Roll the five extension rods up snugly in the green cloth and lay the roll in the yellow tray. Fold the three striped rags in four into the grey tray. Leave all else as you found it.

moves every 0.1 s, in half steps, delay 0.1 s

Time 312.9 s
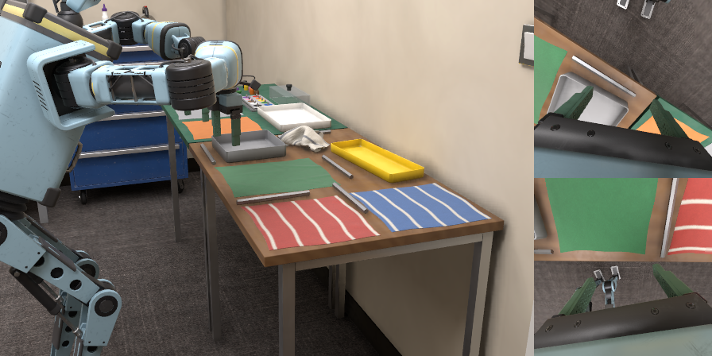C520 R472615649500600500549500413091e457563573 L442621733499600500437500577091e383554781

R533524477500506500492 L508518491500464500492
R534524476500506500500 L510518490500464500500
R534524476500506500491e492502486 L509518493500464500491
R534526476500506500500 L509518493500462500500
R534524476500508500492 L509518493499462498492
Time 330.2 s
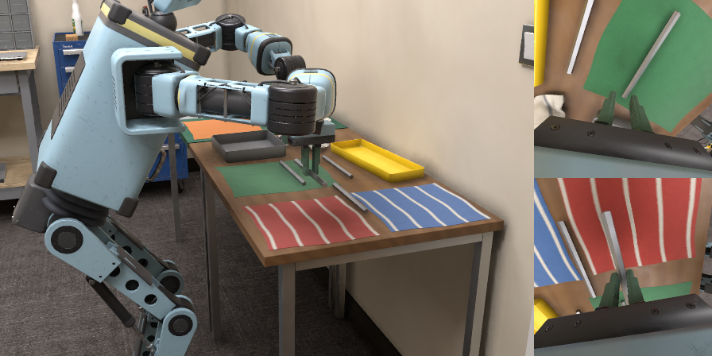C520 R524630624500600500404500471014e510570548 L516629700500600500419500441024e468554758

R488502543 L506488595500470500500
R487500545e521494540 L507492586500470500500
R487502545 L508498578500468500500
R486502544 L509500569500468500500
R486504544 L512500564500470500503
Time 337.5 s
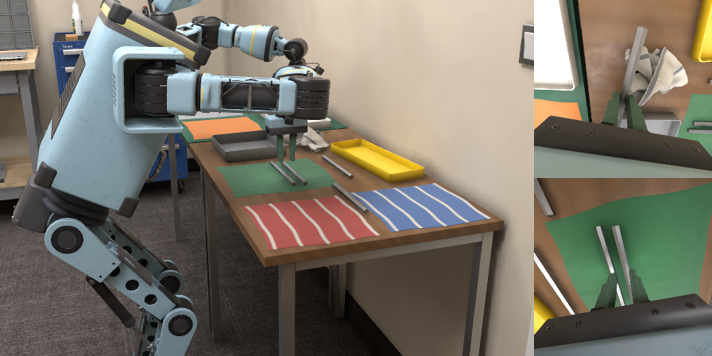C520 R513636670500600500404500472023e521574593 L522627762500600500504500400014e448559779

R531490458500500500503 L469500448498532501500e489488506
R534492456 L469500448500532500500
R534494456 L471500447500532500500
R531496458 L472500448500532500500
R530496461 L474498447500532500500
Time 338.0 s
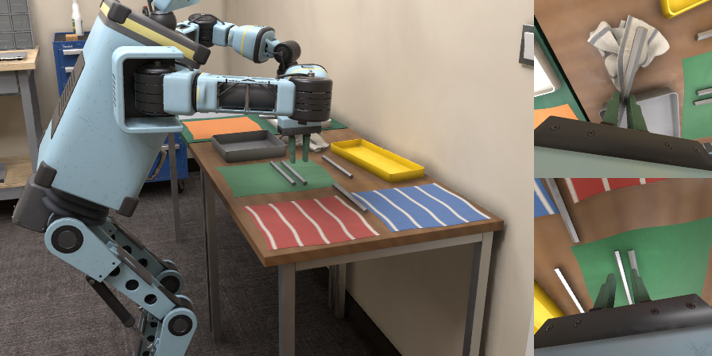C520 R522634658500600500404500472026e520573581 L514627748500600500474500403014e445557780

R529498462 L472500445498532501500
R528500465500500500503 L474500444498532501500
R530502464 L474500441500532500500
R531502465 L476500440500532500500
R531500465 L476500440500532500500
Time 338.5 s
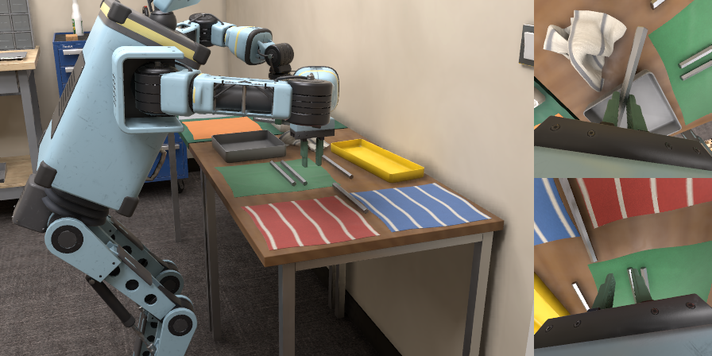C520 R530633648500600500404500472029e519572572 L508627733500600500447500415014e447556779

R533500464 L477500439500530500500
R533500464 L481500436500530500500e527492479
R533502464 L484500434500532500500e529490475
R531502465e494494477 L486502430500530500500e535492470
R531502465 L486506424500528503500
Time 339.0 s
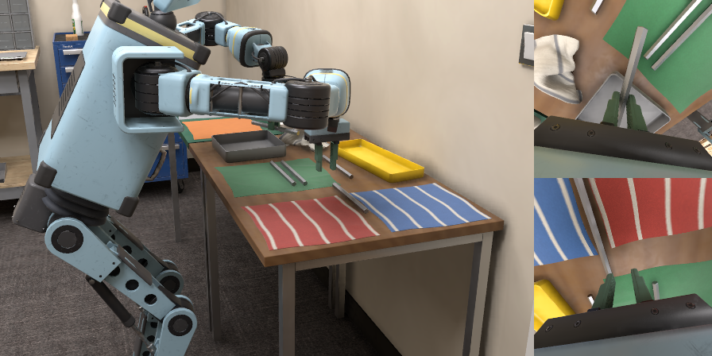C520 R539634639500600500404500472029e517572565 L503628715500600500425500434014e454555773

R532498467 L490506416498528501500
R530504467 L491516411500526500500
R529504469 L494522405500526500500
R526502472 L497524406500526500500
R523502474 L500528409499526498500e550510430
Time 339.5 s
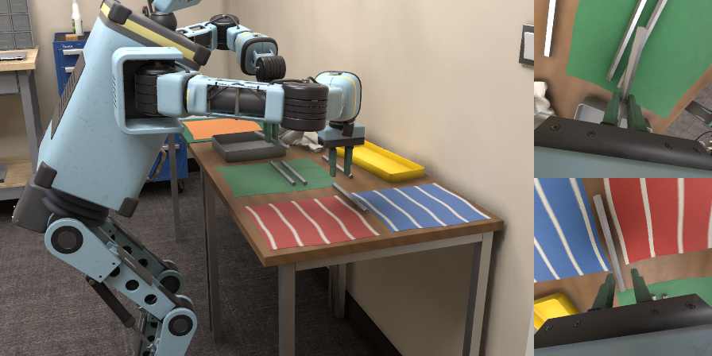C520 R547634631500600500404500472029e516572560 L501632691499600500411499455014e469557758

R520506477 L501532418499524498500
R518514481 L501538430500520500500
R513522485500498500500 L504540446500514500500
R510522490 L505538461498508501500
R507520492 L503532475499506498500
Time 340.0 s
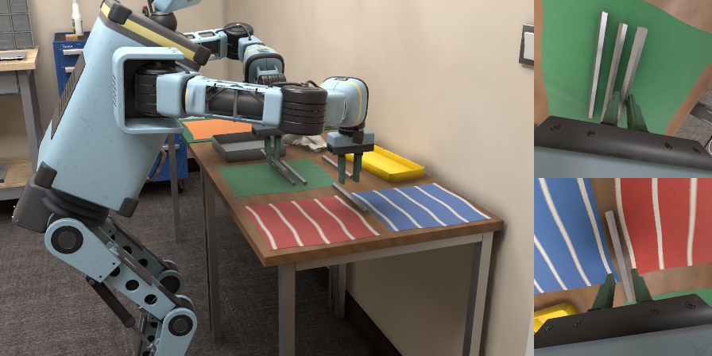C520 R551638626500600500404500471029e515574558 L502642674499600500405499470014e478563744

L501518489
L500504497500500500500
hold
hold
R498526501500500500497 L500516500
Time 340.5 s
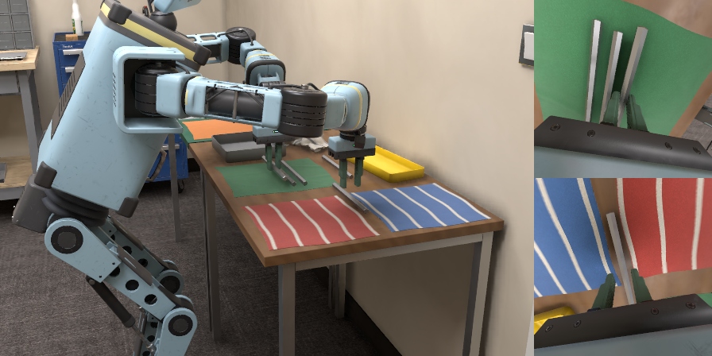C520 R551640625500600500404500471029e515574558 L502644673499600500404499471014e478565742

R497546502500502500500 L501528502
R497538502 L501522502
L502506499499500498500
R500502500
hold
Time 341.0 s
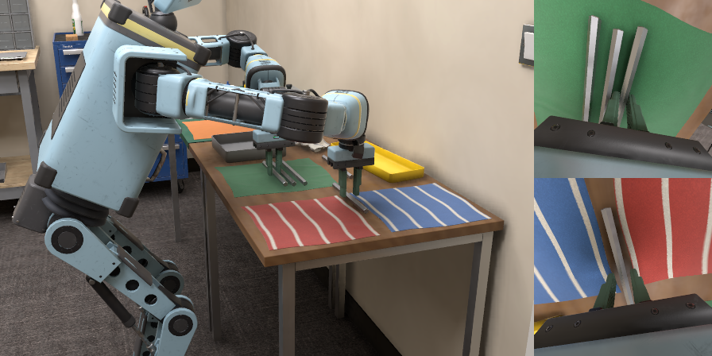C520 R551646626500600500404500472026e515577559 L502648673500600500404500471014e479567742

hold
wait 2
L501502502
R500502500 L501504502
R500504500 L500506500502500499500
R500506500 L500506500
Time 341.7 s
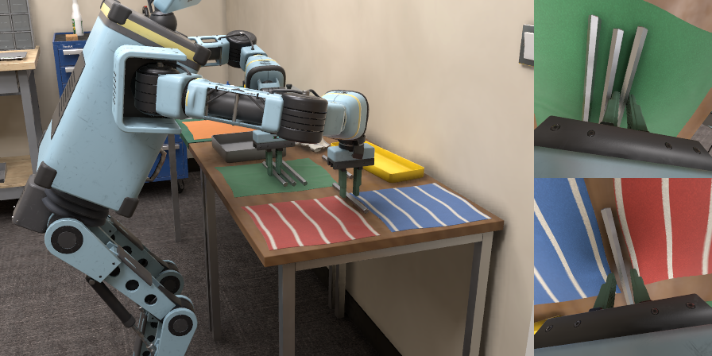C520 R551646626500600500404500472026e515577559 L502649673500600500404500471014e479568742

L498506501
R500504500
R500500500 L500500500
hold
hold
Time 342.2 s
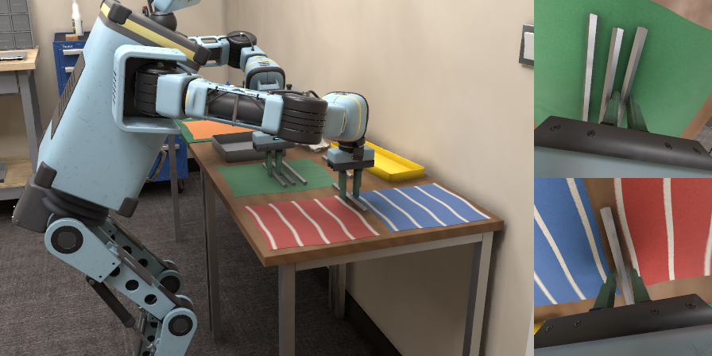C520 R551647626500600500404500472026e515578559 L502649673501600500404501471014e479568741

hold
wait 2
R500502500 L500500500501500502510
R500506500499500498494 L500500500501500502505
hold
R500502500500500500494
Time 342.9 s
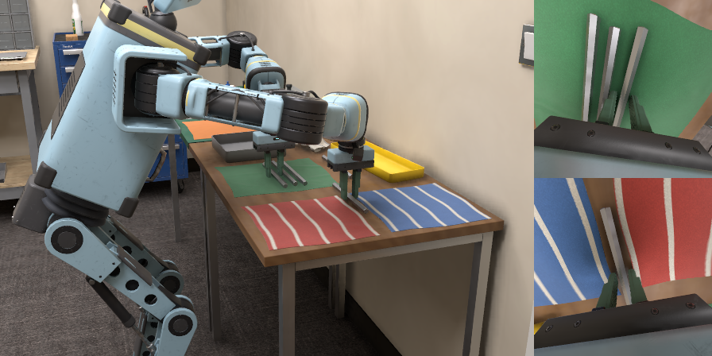C520 R551648626501600500404500472020e515578559 L502649673500600501404500471019e479568741

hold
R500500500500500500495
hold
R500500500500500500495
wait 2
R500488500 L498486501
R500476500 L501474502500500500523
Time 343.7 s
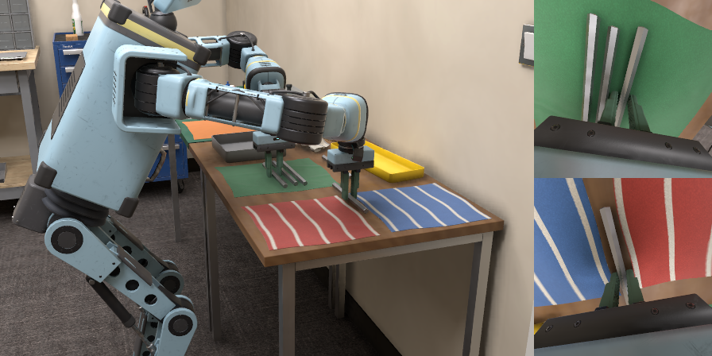C520 R551648626500600500404500472014e515578559 L502649673500600501404500471019e479567741

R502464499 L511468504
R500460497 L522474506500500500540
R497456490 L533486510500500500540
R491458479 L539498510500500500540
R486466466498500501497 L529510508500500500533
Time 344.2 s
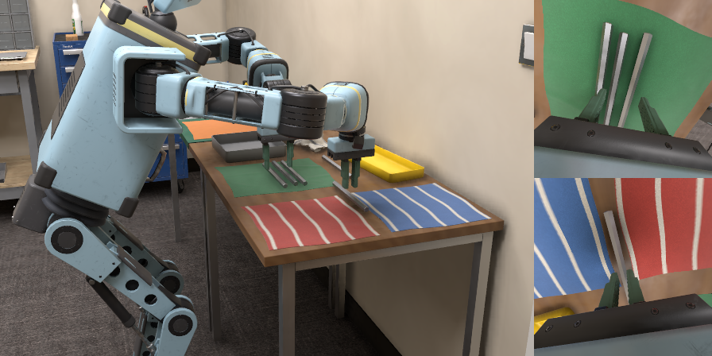C520 R551638624501600500404500472009e514573556 L508643675500600501404500471072e479565742

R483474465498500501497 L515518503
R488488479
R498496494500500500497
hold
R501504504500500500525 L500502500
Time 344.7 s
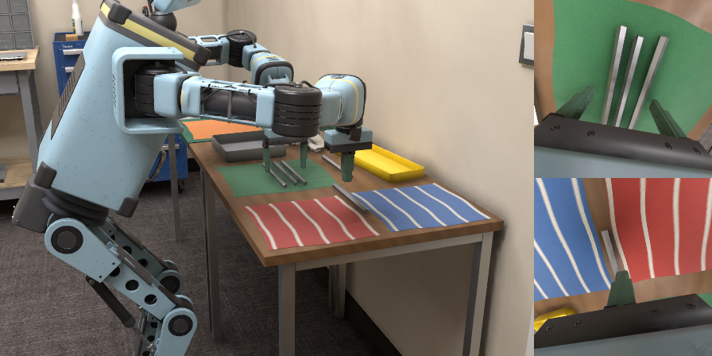C520 R548633618500600499404500472000e512572551 L511646675500600501404500471098e479567741

R509522524 L500508500
R516544543501500502526 L500514500
R514562537 L501516502
R509568518 L503516500
R504544505
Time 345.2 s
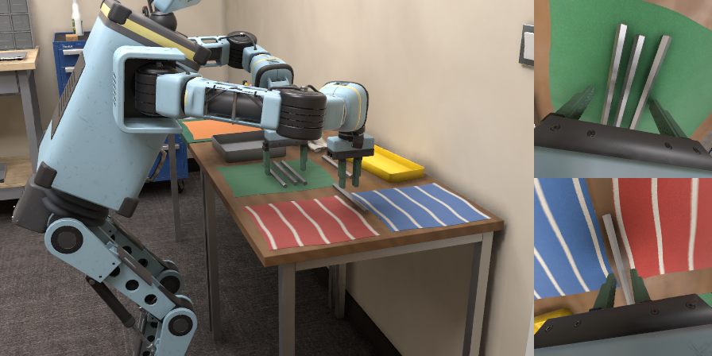C520 R551643625499600500404499472026e515578559 L511648676500600501404500471098e479569741

R501516502
L500500500497500500500
hold
L500500500500500500500
hold
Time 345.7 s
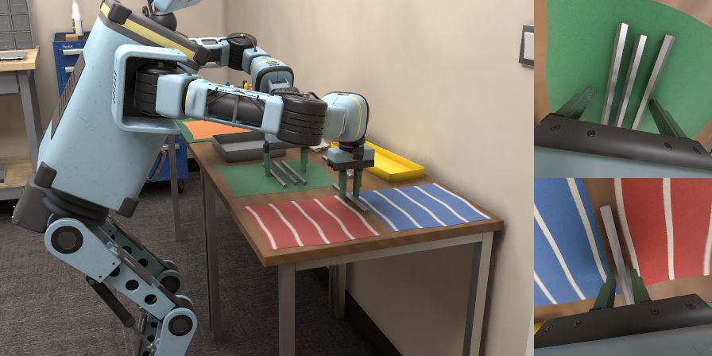C520 R551647626500600500404499472026e515579559 L511649675500600500404500471098e479569741

R499500498
R500502500
R500506500
R500508500
R499508498500500497500
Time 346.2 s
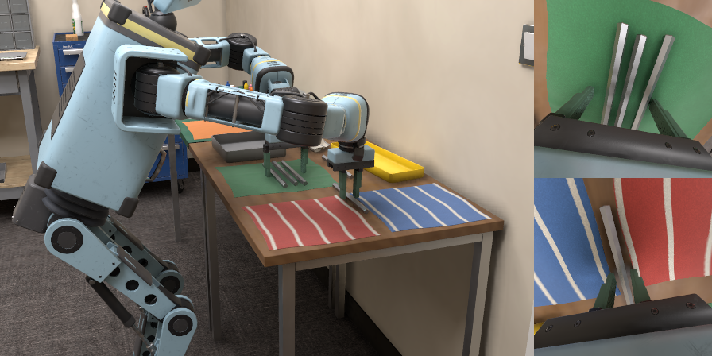C520 R551648625500600500404500472026e515579559 L511649675500600500404500471098e479569741

R500506500
R498506501
R500500500
hold
hold
hold
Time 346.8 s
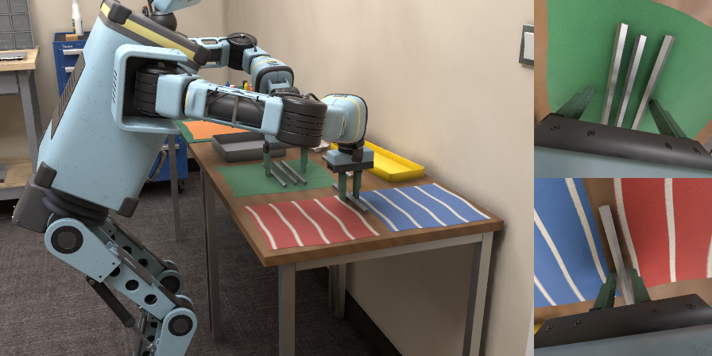C520 R551648625501600500404501472026e514579559 L511649675500600500404500471098e479569741

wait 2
R500500500
R500498500500500500495
hold
R500500500500500500497
hold
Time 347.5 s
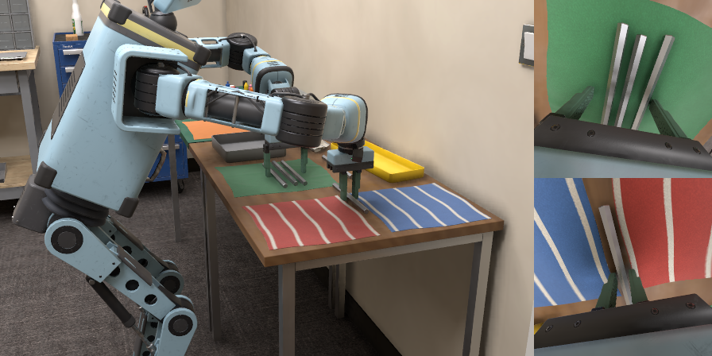C520 R551648625501600500404501472018e514579559 L511649675500600500404500471098e479569741

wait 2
R500500500500500500495
hold
R500502500500500500496
hold
R500502500500500500496
R500502500500500500505
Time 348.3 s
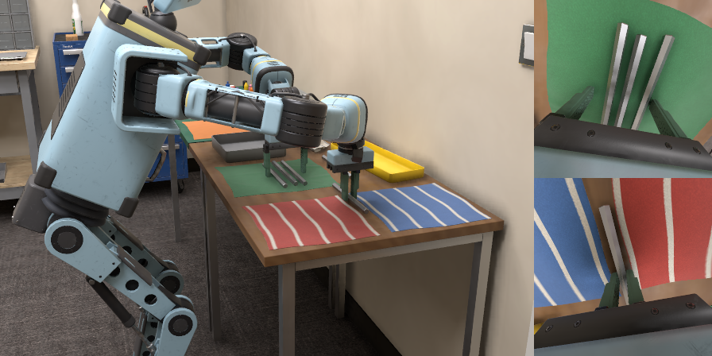C520 R551648625501600500404501472014e514579559 L511649675500600500404500471098e479569741

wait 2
R500478500
R499454498
R492436481
R482436461
R477452444
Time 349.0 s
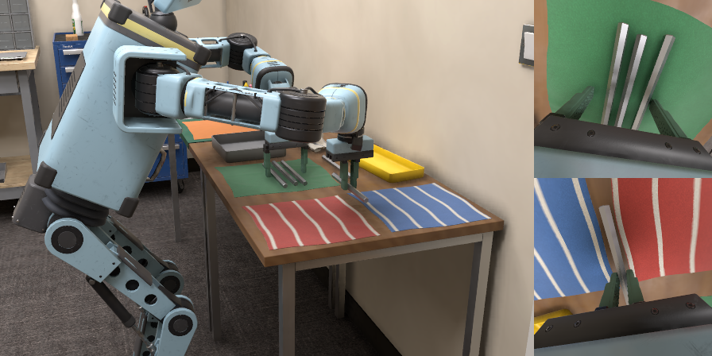C520 R549637621501600500404501472014e513574553 L511649675500600500404500471098e479569741

R475474446
R484490464
hold
hold
hold
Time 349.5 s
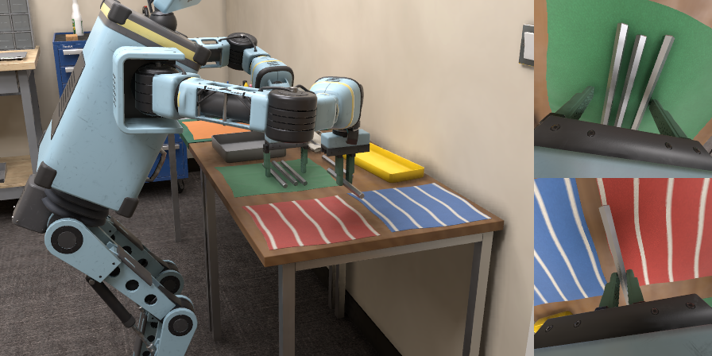C520 R546634614501600500404501472014e509573546 L511649675500600500404500471098e479569741

L500500500500500500497
L500500500500500500496
R500498500
hold
L500502500500500500497
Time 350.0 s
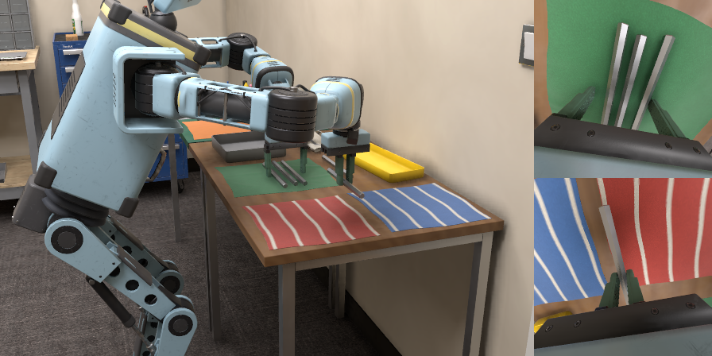C520 R546633614501600500404501472014e509573546 L511649675500600500404500471094e479569741

hold
L500500500500500500497
hold
L500500500500500500497
hold
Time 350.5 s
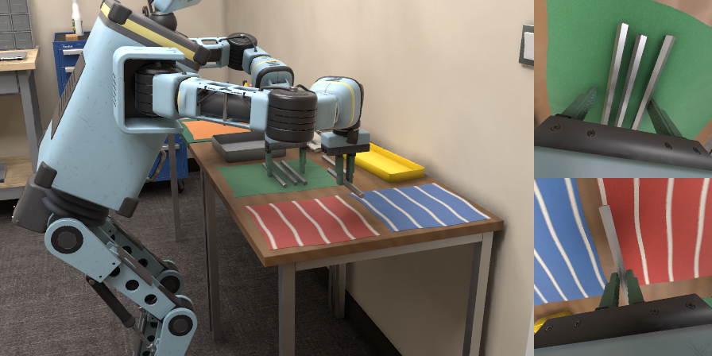C520 R546633614501600500404501472014e509573546 L511649675500600500404500471085e479569741

L500500500500500500497
hold
L499500498500500500497
hold
L500500500500500500497
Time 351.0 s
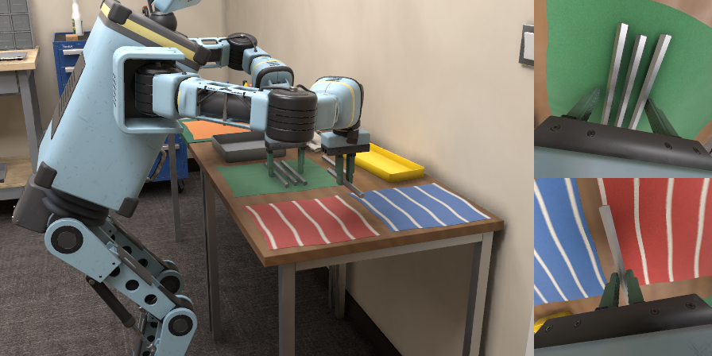C520 R546633614501600500404501472014e509573546 L511649675500600500404500471079e479569741

hold
L500500500500500500497
hold
L500500500500500500497
hold
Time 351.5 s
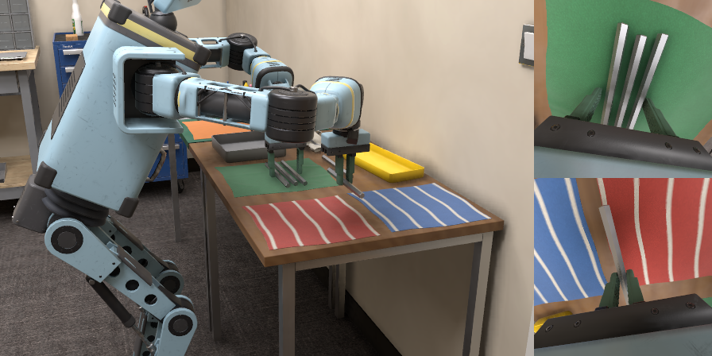C520 R546633614501600500404501472014e509573546 L511649675500600500404500471070e479569741

L500500500500500500497
hold
L500500500500500500497
hold
L500500500500500500497
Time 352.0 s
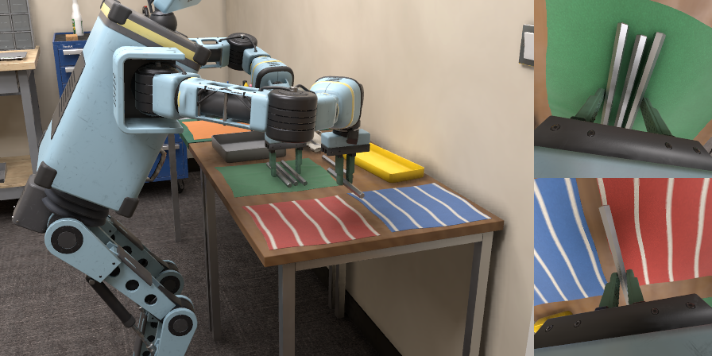C520 R546633614501600500404501472014e509573546 L511649675500600500404500471064e479569741

hold
L500500500500500500497
hold
L500500500500500500497
hold
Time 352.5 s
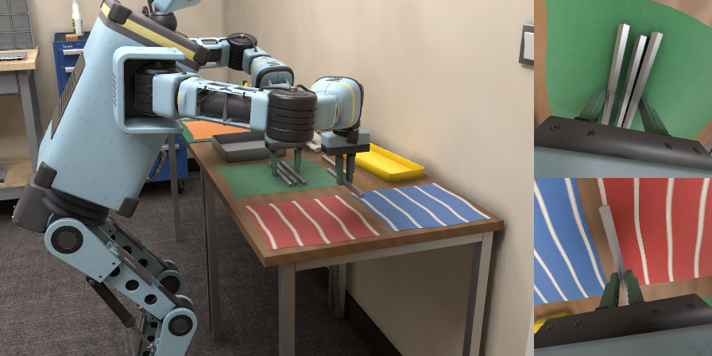C520 R546633614501600500404501472014e509573546 L511649675500600500404500471055e479569741

L500500500500500500497
hold
L500500500500500500497
hold
L500500500500500500497
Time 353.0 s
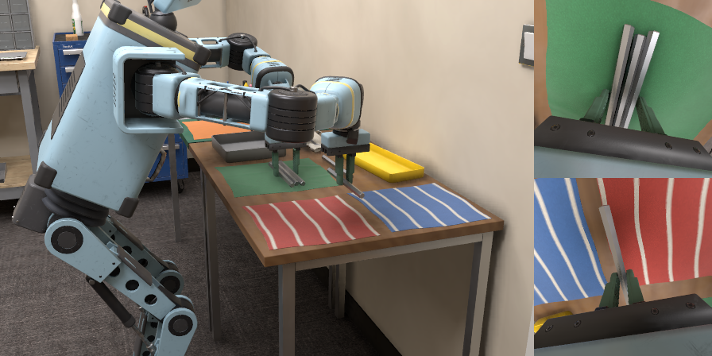C520 R546633614501600500404501472014e509573546 L511649675500600500404500471049e479569741

hold
L500500500500500500497
hold
hold
hold
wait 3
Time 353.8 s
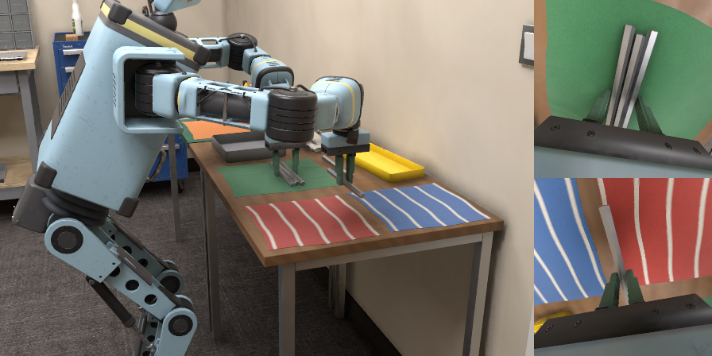C520 R546633614501600500404501472014e509573546 L511649675500600500404500471044e479569741

hold
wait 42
L500498500500500500504
hold
L500500500500500500504
hold
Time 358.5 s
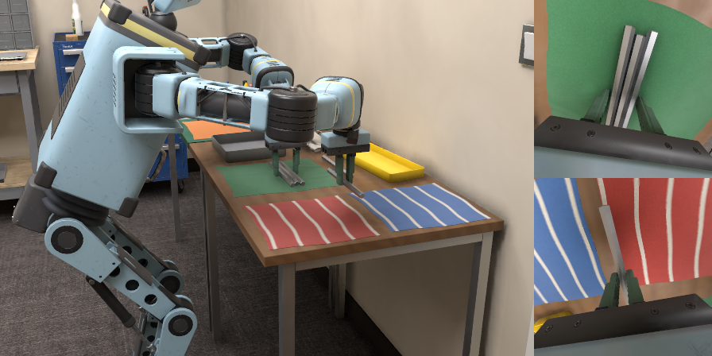C520 R546633614501600500404501472014e509573546 L511649675500600500404500471052e479569741

hold
hold
L500484500
L498466501
L498452501
R498500501 L501448504500500500496
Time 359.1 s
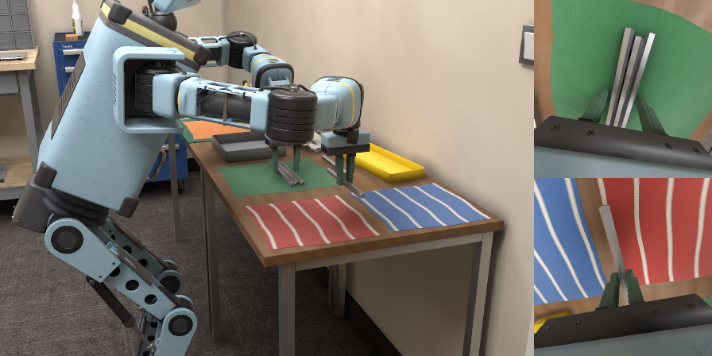C520 R546633614501600500404501472014e509573546 L511645675500600500404500471052e478566742

R492496509 L506450521
R482494519 L509458544500500500495
R474494535 L514466570
R469498547 L519472589500500500496
R463500557e519498534 L521480595
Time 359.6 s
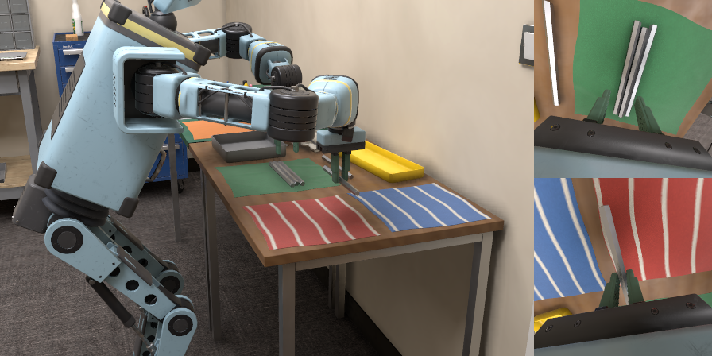C520 R542633619501600500404501472014e511573549 L513633686500600500404500471039e473560753

R461500564e521498540 L519486592
R461500566e523500548 L518492588
R460502569e522504551 L517494583501500502496
R462502571e522504557 L516496582
R463502572e521506562 L515498580
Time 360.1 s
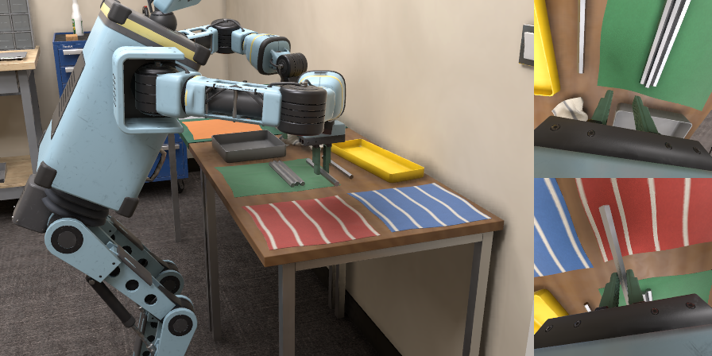C520 R531633636501600500404501472014e516573563 L518630710500600500404500471035e464560765

R464500571e518502562 L516498582
R466502570501500502500 L514498583502500499496
R469500570 L513496579
R469504570 L512500567
R470510569 L511500553
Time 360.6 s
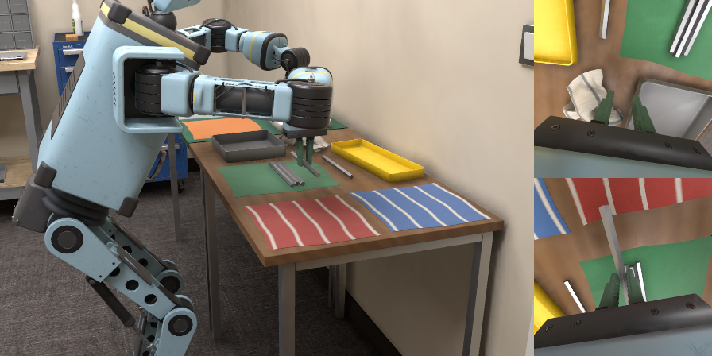C520 R522633655500600500404500472014e520575580 L521630732500600500404500471031e457561772

R471520566500498500500 L507500538500500500500
R474526561 L503500520
R478528556
R483522544501500502500
R488516530
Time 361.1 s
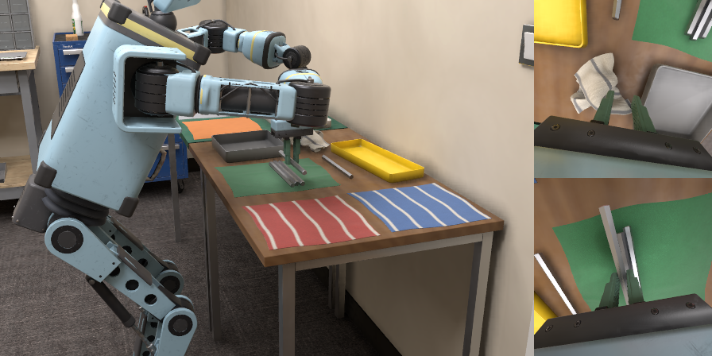C520 R515639672500600500404500471014e520579596 L523630739500600500404500471031e455561774

R494508515
hold
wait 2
R500500500
R500502500
R500504500
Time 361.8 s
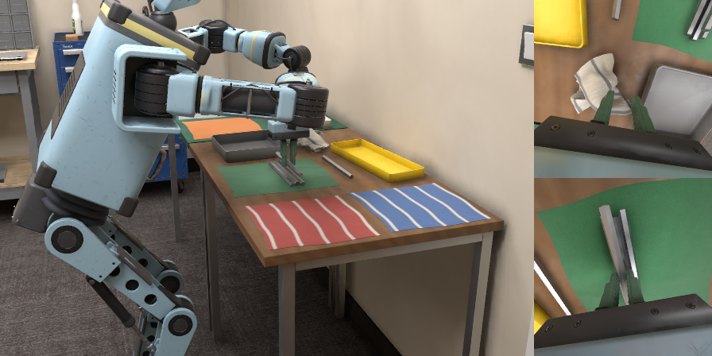C520 R513641675499600500404499471014e520580598 L523630738500600500404500471031e455561774

R501506502499500498500
R501508502
R501508502
R502510499
R500510500
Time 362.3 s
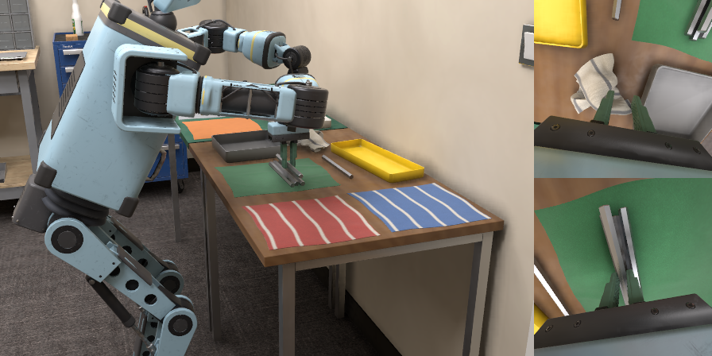C520 R514643675500600500404500471014e519581599 L523630738500600500404500471031e455561774

R500510500
R500508500
R500506500
R500504500
hold
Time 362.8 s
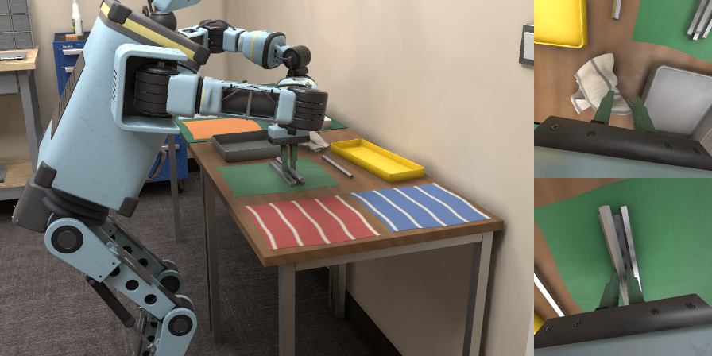C520 R514645675500600500404500471014e519582599 L523630738500600500404500471031e455561774

R500502500
R500500500
hold
hold
hold
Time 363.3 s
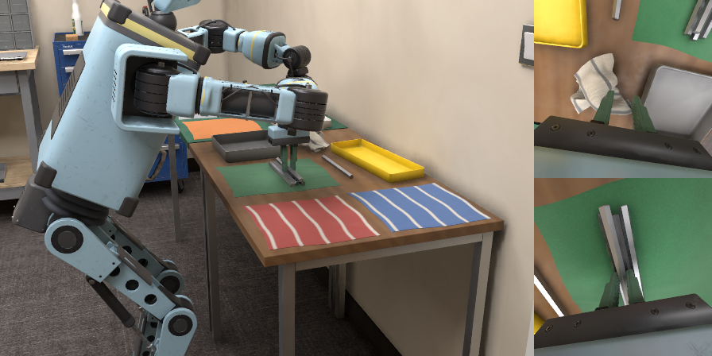C520 R514645675500600500404500471014e519582599 L523630738500600500404500471031e455561774

hold
hold
R500500500500500500510
R500500500500500500507
hold
hold
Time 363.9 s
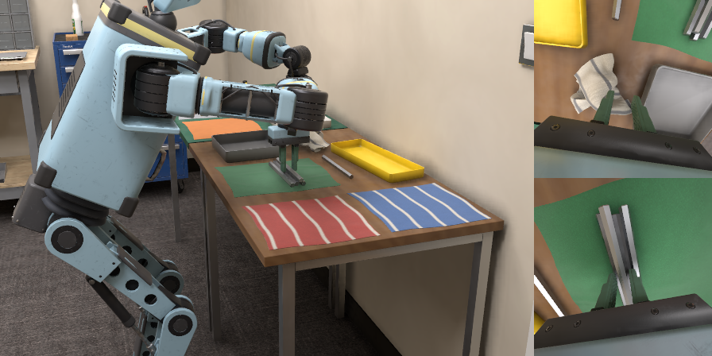C520 R514645675500600500404500471021e519582599 L523630738500600500404500471031e455561774

hold
hold
R500494500
R500488500500500500504
R500478500
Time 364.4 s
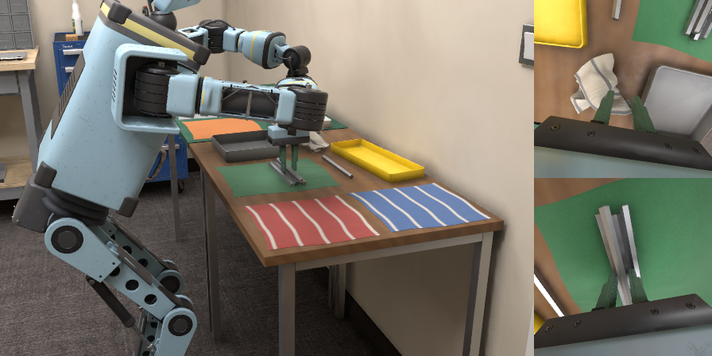C520 R514644675500600500404500471021e519581599 L523630738500600500404500471031e455561774

R500474500500500500505
R500470500
R502470499
R502476499
R500484500
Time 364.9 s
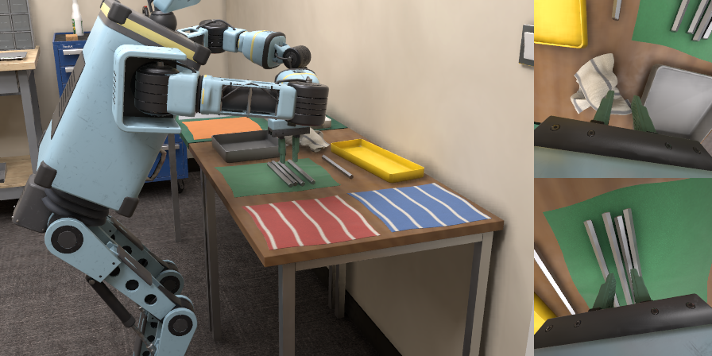C520 R514637675500600500404500471027e520578598 L523630738500600500404500471031e455561774

hold
hold
hold
R517496505
R537494512
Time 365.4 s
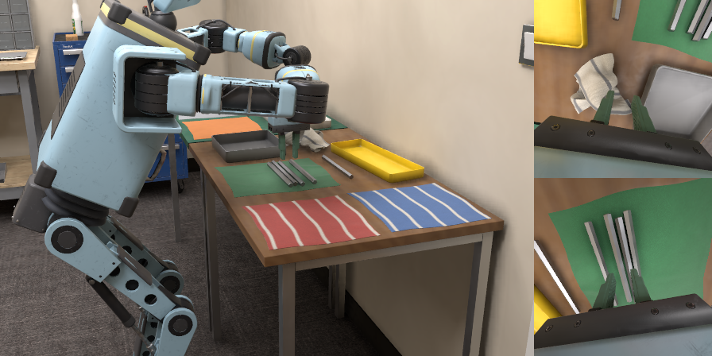C520 R514636675500600500404500471027e520577599 L523630738500600500404500471031e455561774

R560492519
R577494526
R589496532
R594504533
R590516531500498497500
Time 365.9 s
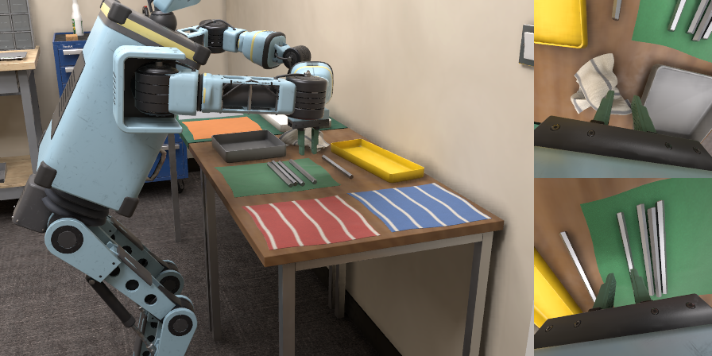C520 R533634681499600500404499471027e519576607 L523630738500600500404500471031e455561774

R579528529500496497500
R561532523
R542526518
R522516508
hold
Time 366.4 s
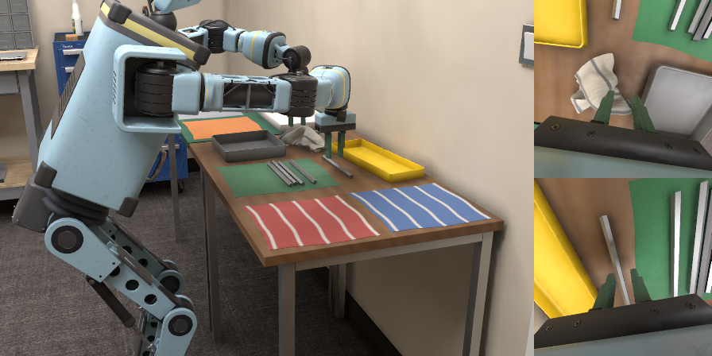C520 R549640688500600500405500469027e515579620 L523630738500600500404500471031e455561774

hold
hold
R504524502
R505542503501500502500
R501534502
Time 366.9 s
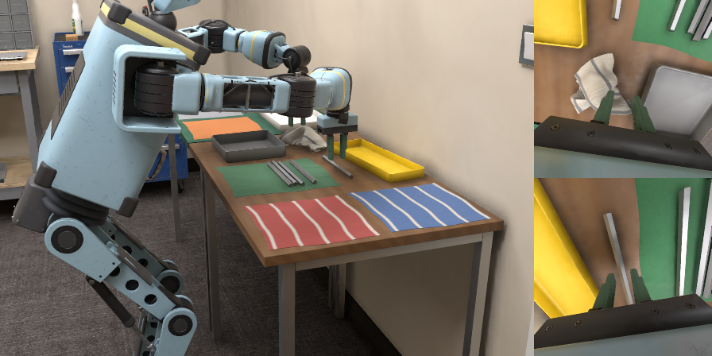C520 R550644688500600500405500469027e514581621 L523630738500600500404500471031e455561774

R501510502
hold
hold
hold
R500502500
R500504500
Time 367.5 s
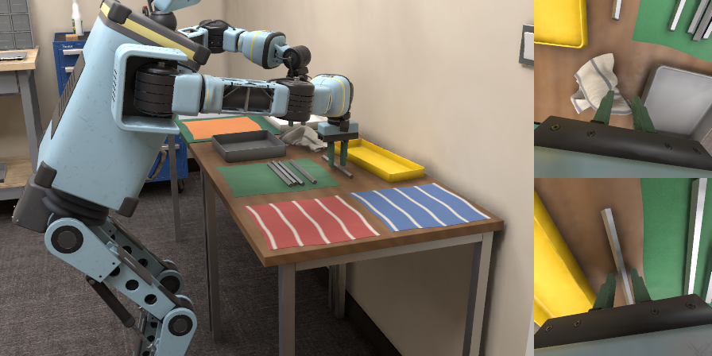C520 R550647688500600500405500469027e513582621 L523630738500600500404500471031e455561774

R499506498
R499506498
R502508499
R502508499
R500508500
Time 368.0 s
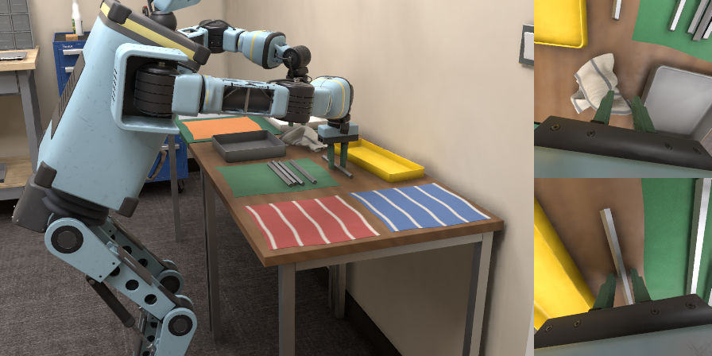C520 R550649688500600500405500469027e513583621 L523630738500600500404500471031e455561774

R500506500499500498500
R500500500500500500500
hold
hold
hold
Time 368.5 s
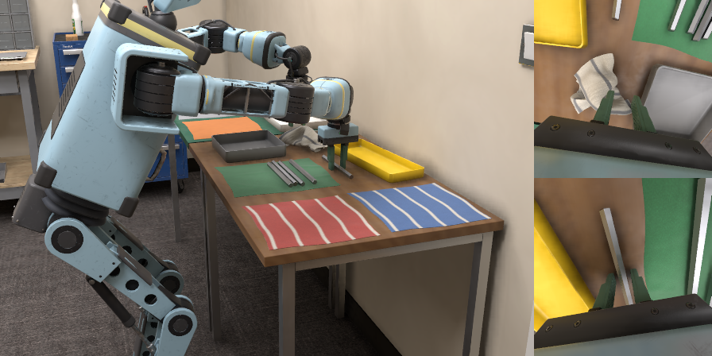C520 R550649688500600500405500469027e513583621 L523630738500600500404500471031e455561774

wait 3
R500498500499500498495
hold
R500498500500500500495
R500500500500500500495
hold
R500500500500500500495
